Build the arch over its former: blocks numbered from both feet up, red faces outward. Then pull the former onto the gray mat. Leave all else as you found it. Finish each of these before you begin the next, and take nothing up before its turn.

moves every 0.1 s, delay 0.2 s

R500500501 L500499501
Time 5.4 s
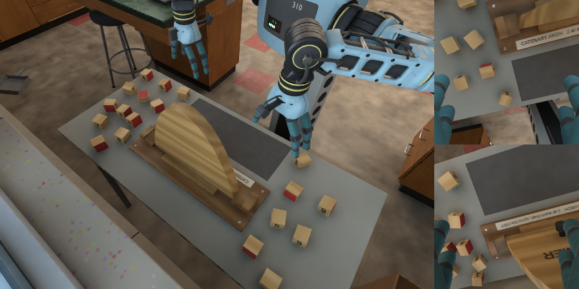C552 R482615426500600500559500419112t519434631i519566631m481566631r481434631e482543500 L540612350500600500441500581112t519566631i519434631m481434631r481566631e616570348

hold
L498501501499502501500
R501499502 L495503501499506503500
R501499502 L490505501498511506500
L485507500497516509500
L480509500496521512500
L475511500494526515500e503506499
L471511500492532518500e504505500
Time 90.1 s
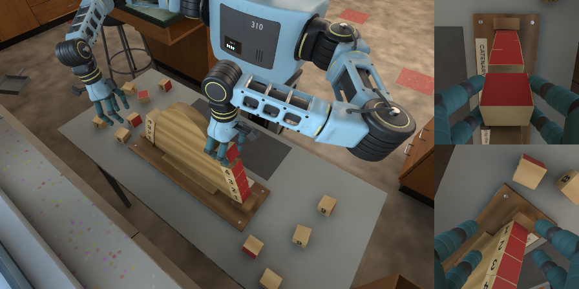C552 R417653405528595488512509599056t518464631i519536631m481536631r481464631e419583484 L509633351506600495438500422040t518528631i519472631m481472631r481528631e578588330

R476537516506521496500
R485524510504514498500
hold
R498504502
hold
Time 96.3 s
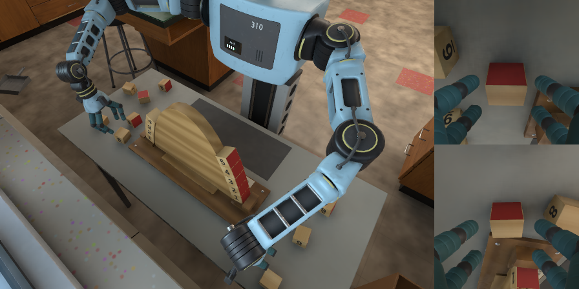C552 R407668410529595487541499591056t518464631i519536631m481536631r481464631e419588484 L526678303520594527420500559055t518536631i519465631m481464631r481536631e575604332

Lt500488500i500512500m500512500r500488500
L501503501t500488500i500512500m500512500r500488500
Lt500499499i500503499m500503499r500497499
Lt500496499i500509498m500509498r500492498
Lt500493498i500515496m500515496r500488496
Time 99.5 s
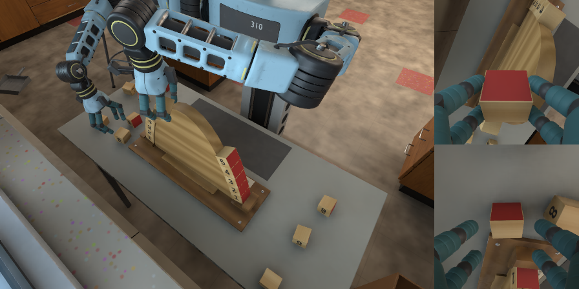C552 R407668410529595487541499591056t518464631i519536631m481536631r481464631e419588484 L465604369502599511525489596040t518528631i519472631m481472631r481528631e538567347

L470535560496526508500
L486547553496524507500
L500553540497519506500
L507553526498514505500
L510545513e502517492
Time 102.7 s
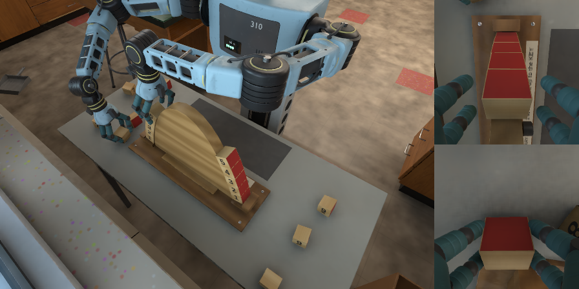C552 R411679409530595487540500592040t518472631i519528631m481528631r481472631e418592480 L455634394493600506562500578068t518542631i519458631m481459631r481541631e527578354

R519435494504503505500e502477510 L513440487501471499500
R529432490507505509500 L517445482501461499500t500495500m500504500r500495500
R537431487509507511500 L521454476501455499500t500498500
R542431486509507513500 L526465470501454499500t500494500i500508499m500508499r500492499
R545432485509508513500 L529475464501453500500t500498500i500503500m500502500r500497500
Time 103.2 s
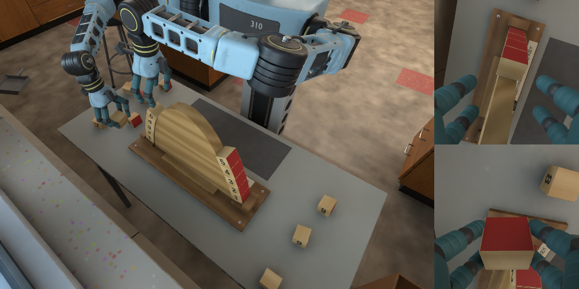C552 R417656407523597490544499590040t518472631i519528631m481528631r481472631e419584485 L460613389491600504532499595058t518537631i519463631m481462631r481537631e531568353

R548435483509508514500e502466469 L533484460501453500500t501500500i500501500r500501500
R552439482509508514500e505462458 L535490457501453500500t500502500i500497500m500498500r500503500
R557445480509508514500e510458449 L537495455501454501500
R563452479509508514500e516457442 L538498453502454501500r500501500
R563467479508508513500e521462439 L539500452502453502500
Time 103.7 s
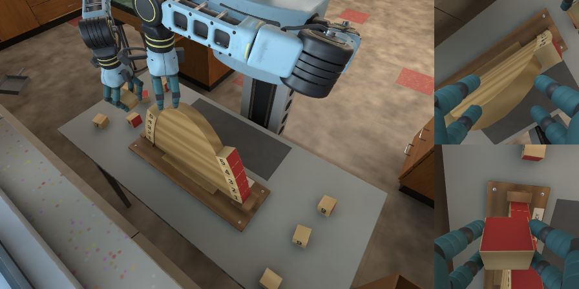C552 R438627399500600502555498583040t518472631i519528631m481528631r481472631e420569472 L473604372490599498459497591055t519536631i519465631m481464631r481536631e549561343

R557487480506507511500e523473442 L540500452502453502500
R544505484504505507500e519486453 L540500452502453502500
R527516490502502504500 L539500453502454503500
R513517496 L537501454502454503500
L536504455502454504500e543505495
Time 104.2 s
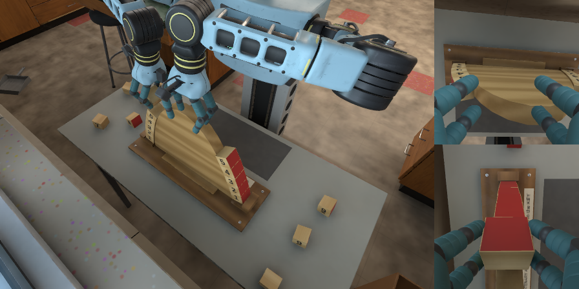C552 R459622391486598511562500578040t518472631i519528631m481528631r481472631e428558451 L489604351488599494411492545056t518536631i519464631m481464631r481536631e569562336

R501505501 L535508456503454504500e541506497
L535513457503454505500
L534518459503454505500
L532524461503454505500
L530529464503454506500
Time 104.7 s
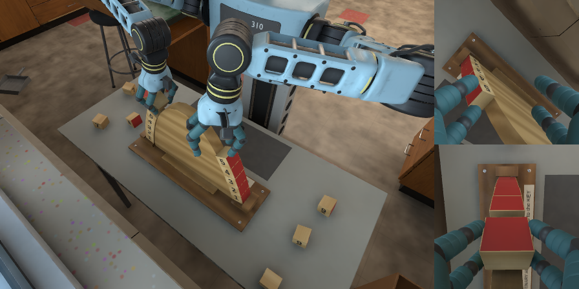C552 R460625391486598511562500578040t518472631i519528631m481528631r481472631e428559450 L504608332486599490403484480056t518536631i519464631m481464631r481536631e587565334

L528534466503454506500
L527538468503454507500
L526542469503454507500
L525545470504455508500e523518504
L525546470504455509500e521517505
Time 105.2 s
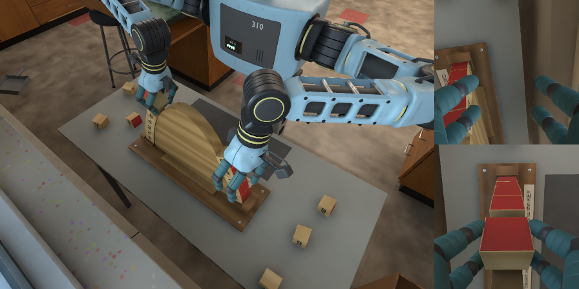C552 R460625391486598511562500578040t518472631i519528631m481528631r481472631e428559450 L515622317485598486439479423056t518536631i519464631m481464631r481536631e600573334

L524546471504455509500
L525545471504454509500
L525546471504455510500
L524546470504455511500
L524546471504455511500
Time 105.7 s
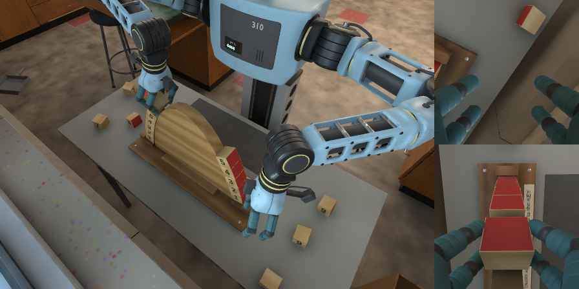C552 R460625391486598511562500578040t518472631i519528631m481528631r481472631e428559450 L526642304483597482502482402056t518536631i519464631m481464631r481536631e608581337

L525545470504455511500
L524544472504457511500
L522541474504460511500
L518534478503466510500e499507498
L514525484502474507500
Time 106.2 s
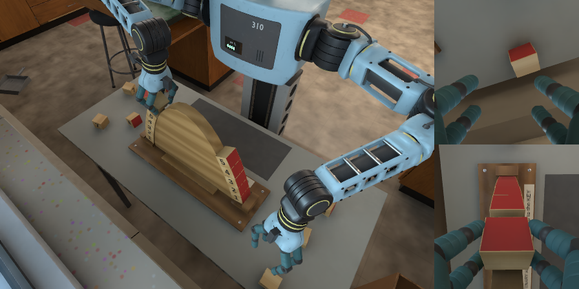C552 R460625391486598511562500578040t518472631i519528631m481528631r481472631e428559450 L536661291481595477563494422056t518536631i519464631m481464631r481536631e611587338

L509516490501483505500
hold
hold
hold
L500499501
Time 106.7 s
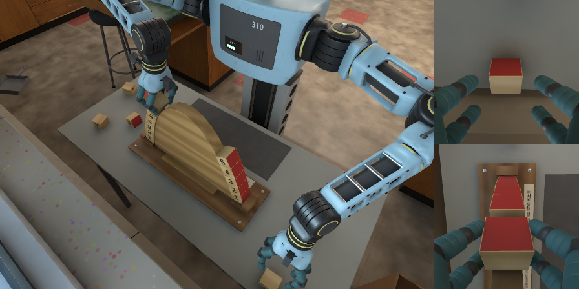C552 R460625391486598511562500578040t518472631i519528631m481528631r481472631e428559450 L539668286480594474580500440056t518536631i519464631m481464631r481536631e611588338

hold
hold
hold
R500500502 L499499502
R499500503 L498498502
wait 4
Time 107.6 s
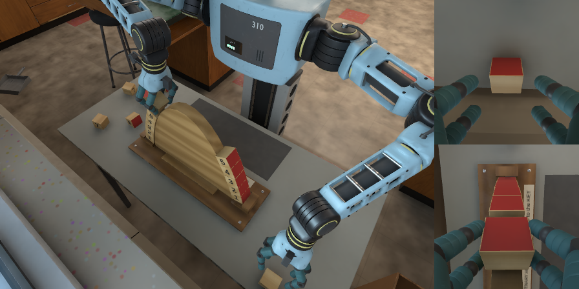C552 R459625391486598511562500578040t518472631i519528631m481528631r481472631e428559450 L539668286480594474580500440056t518536631i519464631m481464631r481536631e611588338

R500506501 L499505500
R499511502500500499500 L497511498
R499514502 L495519495
R498513503 L494524493
R498509503 L494527494
R499505503t500506499i500490498m500489498r500510498 L495526495
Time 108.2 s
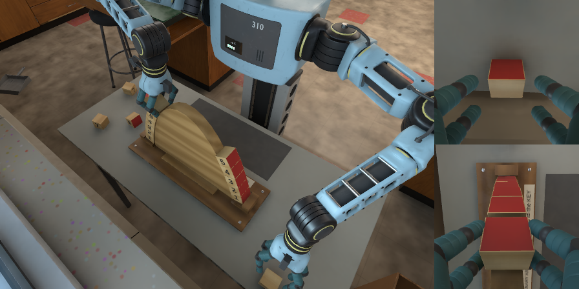C552 R459629391487598511562500578040t518472631i519528631m481528631r481472631e427561450 L538674284480595474580500440056t518536631i519464631m481464631r481536631e608590336

R499502502t500502499i500497499m500496499r500503499 L497522497
Rt500499500i500501500m500501500r500499500 L498516499t500494500i500506500m500506500r500494500
Rt500497500i500503500m500503500r500497500 L499510500t500488500i500512500m500512500r500488500
Rt500495500i500505500m500505500r500495500 L500505501t500488500i500512500m500512500r500488500
Rt500486500i500514500m500514500r500486500 Lt500488500i500512500m500512500r500488500
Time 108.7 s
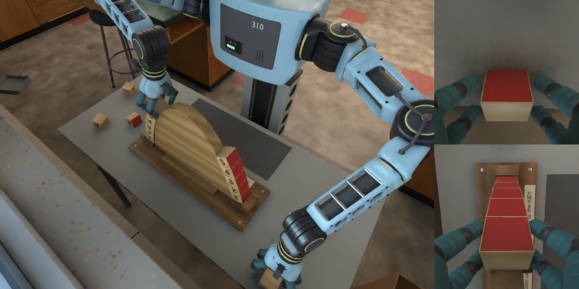C552 R459630392487599511562500578044t518471631i519530631m481530631r481470631e427561450 L536683283480595474580500440047t518531631i519468631m481468631r481532631e603593334

Rt500488500i500511500m500512500r500488500 Lt500499499i500503499m500503499r500498499
Rt500492500m500508500 Lt500496498i500509498m500508498r500493498
Rr500497500 Lt500492497i500514496m500514496r500487496
Ri500501500 Lt500491498
hold
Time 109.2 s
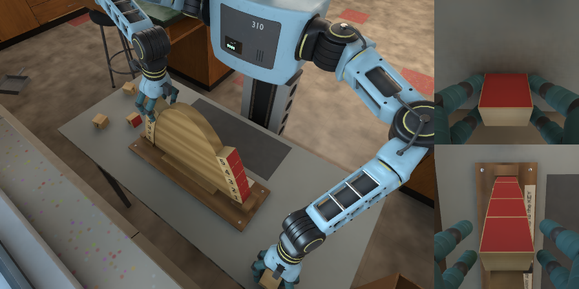C552 R459630392487599511562500578068t518458631i519542631m481542631r481458631e427561450 L536683282480594474580500440040t518527631i519471631m481472631r481528631e602593334

R501494501 L500495501
R502485500 L500486501
R499472502499502500500 L500471502
R492461508498505500500 L500456503500500499500
R478461520495510501500 L496446510500505497500e511482503
R460472534493515501500 L491440521499514493500
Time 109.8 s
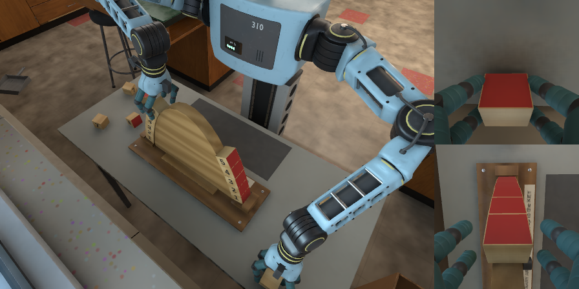C552 R459625391487599510563500578068t518458631i519542631m481542631r481458631e427559452 L536678282480594474580500440040t518527631i519471631m481472631r481528631e605591335

R446485545492519501500t500506501i500495500m500495500r500505500 L485440533499522489500
R439493552491521501500 L481441542498529485500
R439499555491522501500t500505500i500495500r500505500 L479442547499533484500
R442505557491523500500i500496500m500497500r500503500 L479443550499536483500
R447513559491524500500t500506499i500491499m500491499r500509499 L478445552501537483500e480478494
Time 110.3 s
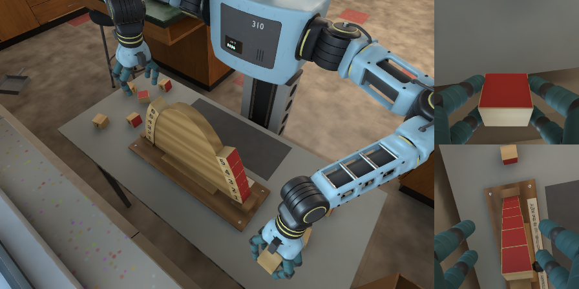C552 R440615406488599502579509560060t518463631i519538631m481538631r481462631e422565481 L532654293486596476562490422040t518527631i519471631m481472631r481528631e608583336

R454523562490525499500t501500500i500499500m500499500r500501500 L478447554501538483500e475473494
R462534564490525499500t500499500 L476450556503538484500
R471542564491524499500 L475454559503538484500
R478548563491523498500e553564558 L474459562504538484500
R483551561492523498500e562561551 L473465565505538485500
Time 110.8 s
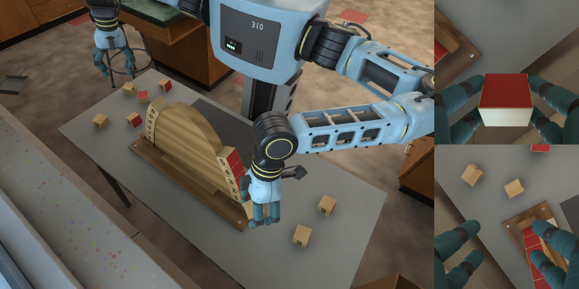C552 R420623431488599491595514528054t519465631i519535631m481535631r481465631e431589513 L522632315497598481510482402040t518527631i519471631m481472631r481528631e599574334

R485553560492522497500e568554542 L473471566507537486500
R487554560492522497500e572543534 L472476567507537486500
R486554561492522496500e572533527 L474486562507533488500
R486554561491522496500e566513523 L477501553506527491500
R487552559492521496500e553492521 L483514538505519494500
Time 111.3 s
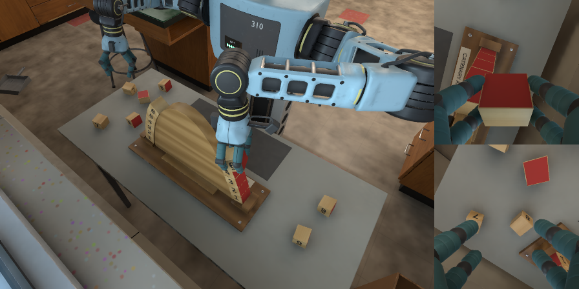C552 R412645455489598481599511495056t518464631i519536631m481536631r481464631e459611531 L511619342509599486456492411040t518527631i519471631m481472631r481528631e579564334

R489549556493520496500e538476519 L490521522
R490540548494517497500e523472514 L496519510
R492530537496513497500e512475510
R495519524497509499500e505480506 L501505502501500500500
R498510513
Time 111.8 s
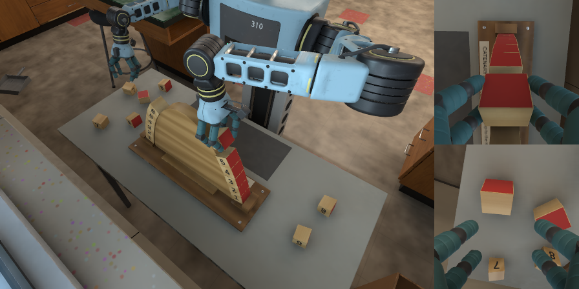C552 R407665477489596473594501467056t518464631i519536631m481536631r481464631e475605537 L505624354514598488438500422040t518527631i519471631m481472631r481528631e569565334

R500503506
hold
hold
hold
hold
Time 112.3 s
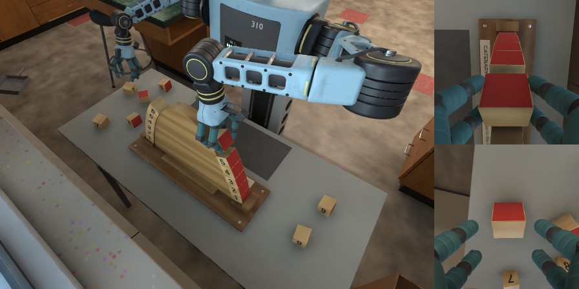C552 R405668482488595472592500462056t518464631i519536631m481536631r481464631e475602538 L505625355514598489438500422040t518527631i519471631m481472631r481528631e569565334

hold
R502499499 L502500499
L503500499
hold
hold
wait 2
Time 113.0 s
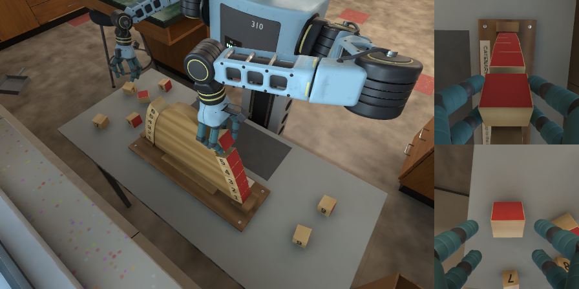C552 R406668482488595472592500462056t518464631i519536631m481536631r481464631e475601538 L505625354514598489438500422040t518527631i519471631m481472631r481528631e569565334

R501504498 L501505499500501500500
R500511496e491495499 L501511499501502500500
R500519493e484491498 L502514498
R499525492501500499500e481494497 L503512498
R499526491e482499496 L504508499
R499525493 L503504499t500494499i500510498m500510498r500490498
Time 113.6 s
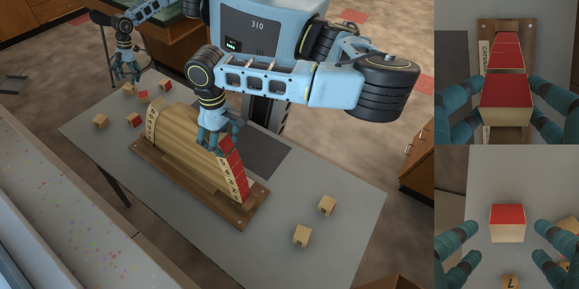C552 R405674480489595472592500462056t518464631i519536631m481536631r481464631e471600538 L505629354514598490436501423040t518527631i519471631m481472631r481528631e569567333

R500521495 L502502499t500498499i500503499m500503499r500497499
R501516498t500506500i500494500m500494500r500506500 L502501500t500501500i500499500m500499500r500501500
R501509499t500512500i500488500m500488500r500512500 Lt500503500i500497500m500497500r500503500
R501505500t500512500i500488500m500488500r500512500 L502500500t500505500i500495500m500495500r500505500
Rt500512500i500488500m500488500r500512500 Lt500514500i500486500m500486500r500514500
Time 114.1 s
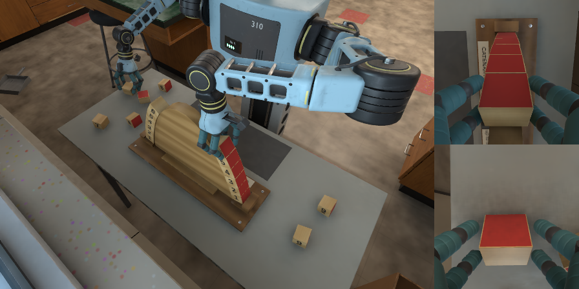C552 R405683478489596472592499462047t518469631i519532631m481532631r481468631e466600536 L506630353514598490436501423044t518529631i519469631m481470631r481530631e570568333

Rt500501500i500497499m500497499r500503499 Lt500512500i500489500m500488500r500512500
Rt500504499i500491498m500491498r500508498 Lt500508500m500492500r500508500
Rt500508497i500486496m500486496r500513496 Li500498500
Rr500514496
Rm500486496
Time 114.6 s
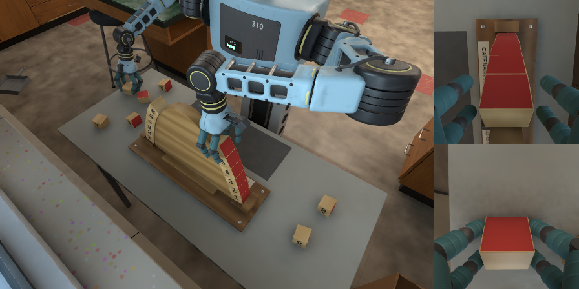C552 R404683478489596473592500462040t518472631i519529631m481528631r481472631e466600536 L506630353514598490436501423067t518542631i519458631m481458631r481541631e570568333

R501495501 L501496501
R501485501 L500489501
R502470500e509497503 L499479501
R502455498500499501500e511494504 L500468501
R506447487502496502500e505493502 L510471494
R511445472505490504500e495492500 L524485483501500501500
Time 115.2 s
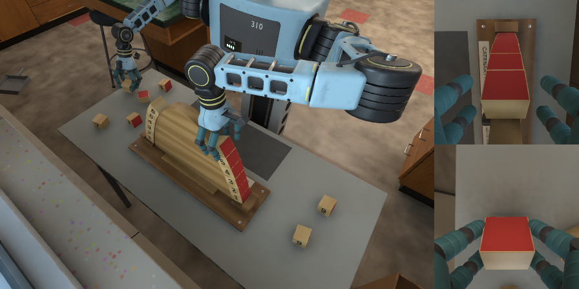C552 R405675478489596473592500462040t518472631i519528631m481528631r481472631e469599537 L505624354514598490436501423067t518542631i519458631m481458631r481541631e570565334

R516447455508485505500 L538503471502500502500
R520451443510481506500 L546516465502500502500
R523454437511479507500 L549522463502500502500
R523456436511478507500 L549524464502500502500
R523457436511478506500 L549523465501500502500
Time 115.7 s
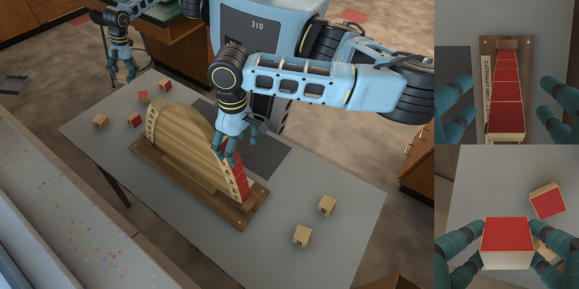C552 R410654460487597481598510482040t518472631i519528631m481528631r481472631e459595535 L519625343511599492436501423067t518542631i519458631m481458631r481541631e588569333

R523457436511478505500 L550524467501500502500
R525457436512478505500 L551524469501500502500
R527457436512478504500 L553524471501500502500
R532458437512477504500 L555524474501500502500
R537460440512477503500e459468414 L557523476501500502500
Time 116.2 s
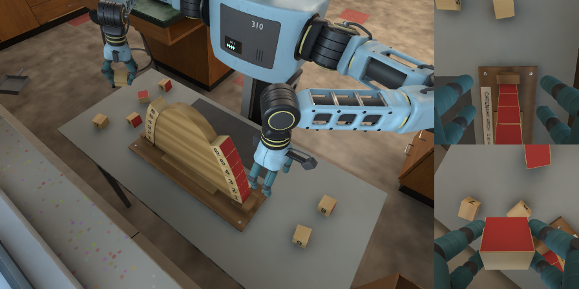C552 R419636434483598493597518516040t518472631i519528631m481528631r481472631e432588513 L539635329507600495436501423067t518542631i519458631m481458631r481541631e612580339

R543463443513477502500e470466411 L558522480501500502500
R548465446513478502500e483463408 L559522483502500501500
R553468449513477502500 L559522485501500501500
R557470451513477501500e508460412 L559522486501500501500e531518539
R559472453513478500500e522452418 L559522487501500502500
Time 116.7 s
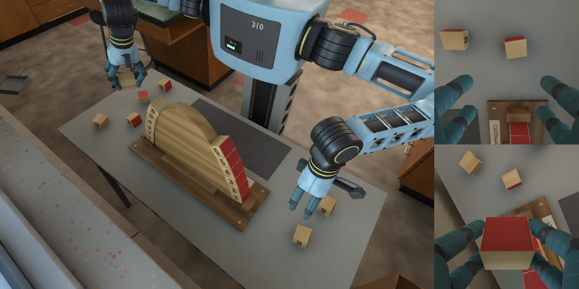C552 R437620409479598506586515549040t518472631i519528631m481528631r481472631e419574476 L563644320504600497436501423067t518542631i519458631m481458631r481541631e631589353

R559473454513479499500e535448424 L558521487501500502500
R554481458512481499500e538460433 L555520489501500502500
R546495465510483499500e534479443 L549517490501500501500
R533510475507488499500e524495458 L539514493501500501500
R518520486503493498500 L527509495
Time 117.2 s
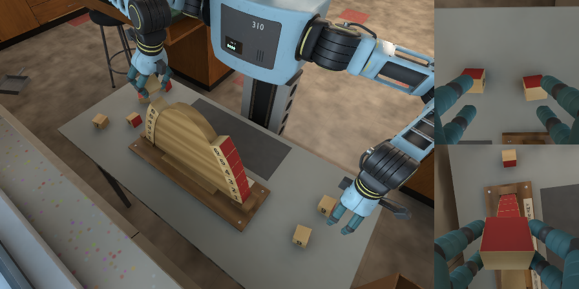C552 R458611392476595518569504572040t518472631i519528631m481528631r481472631e428559449 L585653314501600499436500423067t518542631i519458631m481458631r481541631e639594366

R506520495 L517505498
R501513500499499499500
hold
L501500501
hold
